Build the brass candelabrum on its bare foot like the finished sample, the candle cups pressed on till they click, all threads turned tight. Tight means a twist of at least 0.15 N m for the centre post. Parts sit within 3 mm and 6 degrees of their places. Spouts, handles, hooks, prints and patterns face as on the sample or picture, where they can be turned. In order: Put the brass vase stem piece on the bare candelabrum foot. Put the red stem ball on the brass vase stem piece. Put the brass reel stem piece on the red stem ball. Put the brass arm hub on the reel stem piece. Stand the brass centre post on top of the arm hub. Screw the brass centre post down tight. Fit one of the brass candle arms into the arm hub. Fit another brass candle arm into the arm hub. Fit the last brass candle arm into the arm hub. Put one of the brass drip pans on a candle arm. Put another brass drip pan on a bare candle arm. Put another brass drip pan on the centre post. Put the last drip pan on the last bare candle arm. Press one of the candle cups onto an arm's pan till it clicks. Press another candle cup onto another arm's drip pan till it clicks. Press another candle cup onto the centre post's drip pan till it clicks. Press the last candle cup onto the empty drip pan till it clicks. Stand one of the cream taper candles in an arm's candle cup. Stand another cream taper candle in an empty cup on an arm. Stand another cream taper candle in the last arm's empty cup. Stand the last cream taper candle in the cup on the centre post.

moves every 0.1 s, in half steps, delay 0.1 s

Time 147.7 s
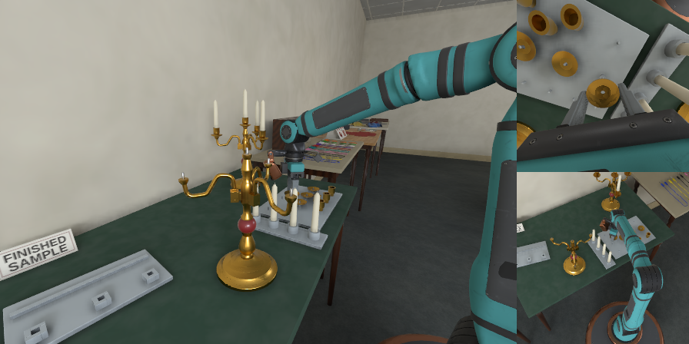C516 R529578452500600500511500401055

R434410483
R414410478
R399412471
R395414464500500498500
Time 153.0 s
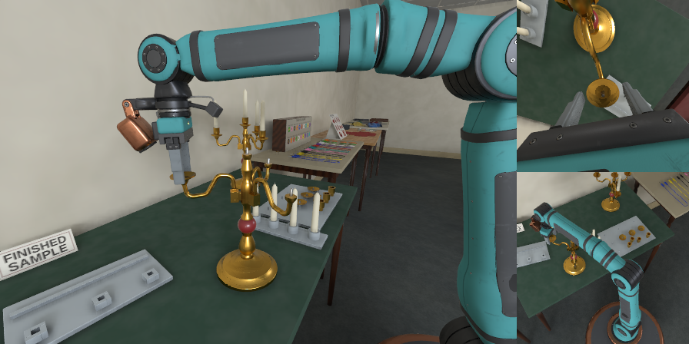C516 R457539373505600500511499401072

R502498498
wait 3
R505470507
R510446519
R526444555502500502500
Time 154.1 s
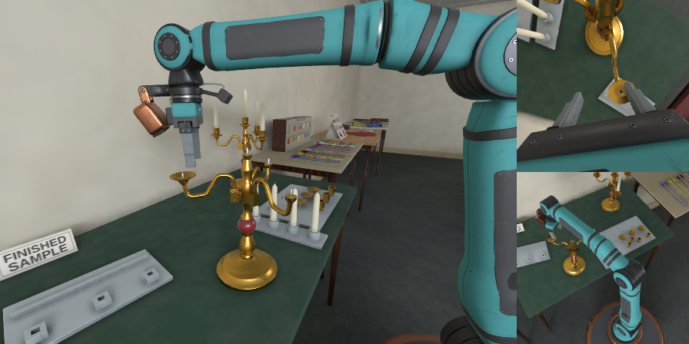C516 R462532384504600500511499401075

R568498630
R568502629
R570506629502500502500
R572512625
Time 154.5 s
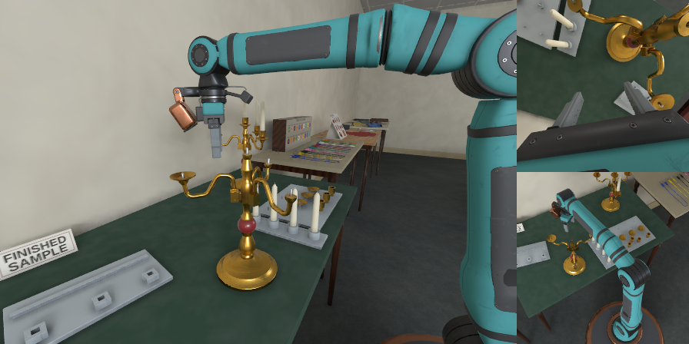C516 R472532406503600499511499401075

R579520622
R582530614
R586540608
R589550599
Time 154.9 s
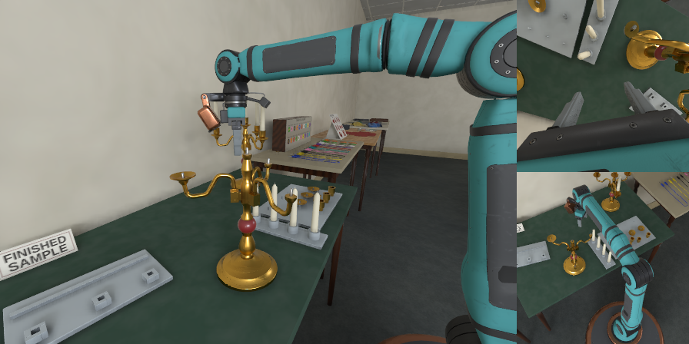C516 R484536426502600499511499401075

R594560593502500502500
R595568583
R596576575
R595582569
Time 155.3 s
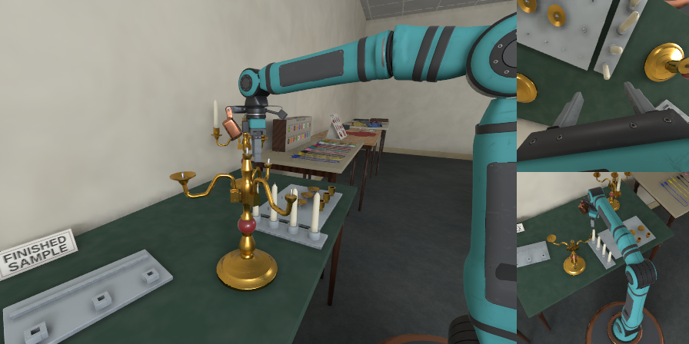C516 R498545442501600500511499401075

R595586565
R598586563500500500500
R598586563
R598586563
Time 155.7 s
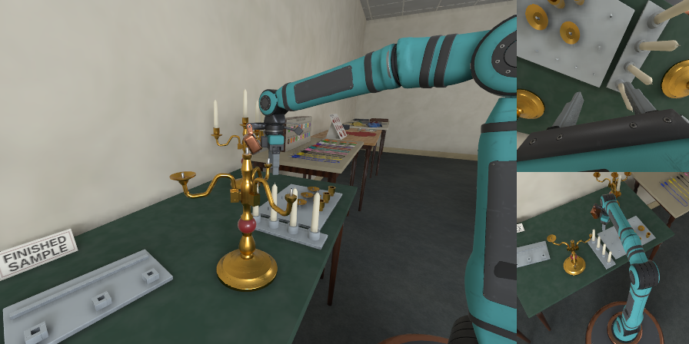C516 R514559453501600500511500401075

R596586563
R596586563502500502500
R592582561
R581572551
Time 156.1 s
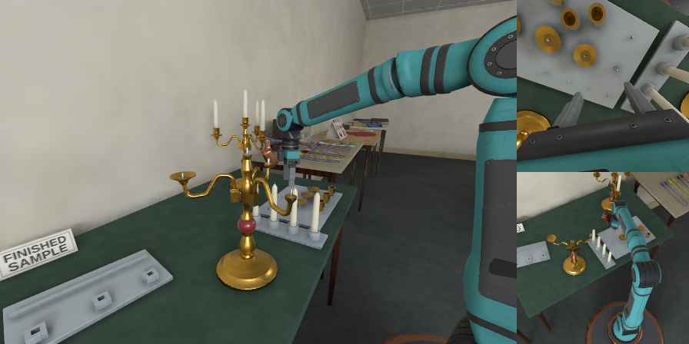C516 R529573464501600499511499401075

R564556539
R540534525
hold
hold
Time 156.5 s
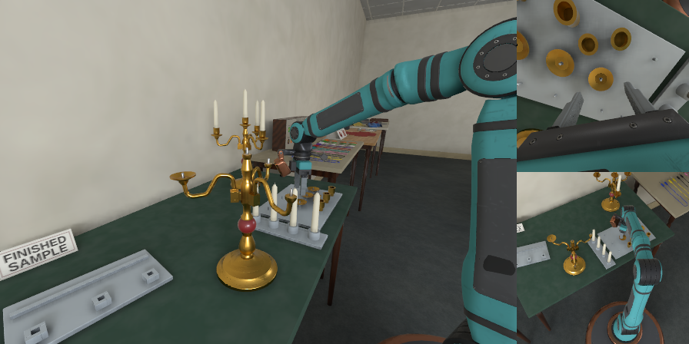C516 R541584471500600500511500401075

hold
hold
hold
hold
R498498498
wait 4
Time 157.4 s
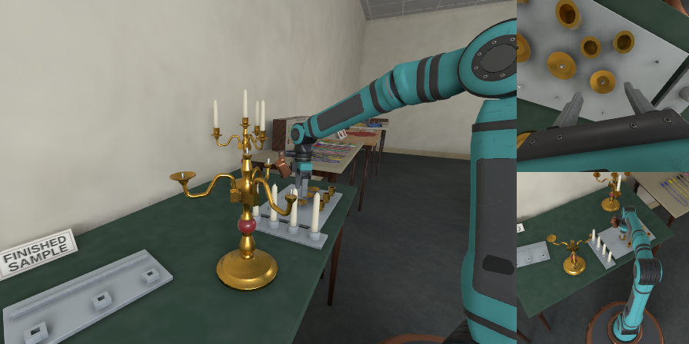C516 R541585472500600500511500401075

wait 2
R500516498
R500536498
R500552498
R500554498
R502546498
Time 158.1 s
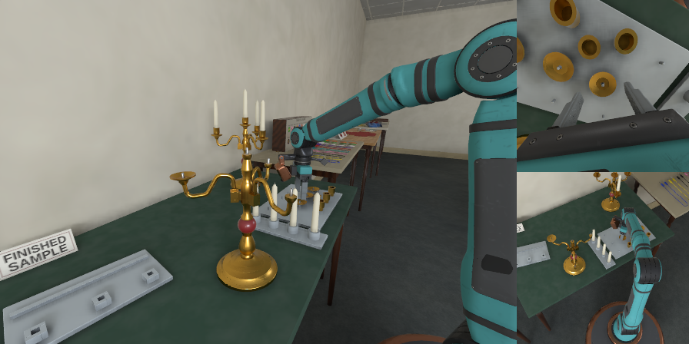C516 R541589472500600500511500401075

R502536498
R500522498
R500510498
hold
